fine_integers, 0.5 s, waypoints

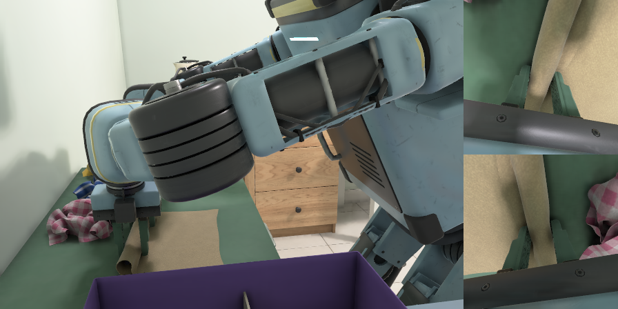R 482 -60 794, -1 7 -100, 100 1 -1, 29. L 486 54 795, 1 -7 -100, -100 -1 -1, 29. Base. Camera 371 716 1153, -10 -95 -28, -99 11 -4
48168,-6030,79413,-21711,-21998,-654,2855,48622,5401,79472,21996,-21802,858,2904,0,0,0

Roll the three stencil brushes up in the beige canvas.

47872,-6107,79752,-22854,-23380,-3963,2847,48278,5395,79900,23120,-23143,4207,2899,-2,12,-1
